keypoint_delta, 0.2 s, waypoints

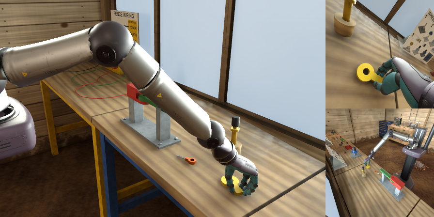R 233 566 743, 0 100 0, 96 0 28, 20, tips 15 28 124, 21 62 126, 4 63 125, -13 55 122, -27 57 109. Base. Camera 1381, 0 38 93, 100 0 0

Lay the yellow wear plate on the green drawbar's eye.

R498487503513500505484500496t502518494i499488496m500494498r500500500l500500500 B500500500
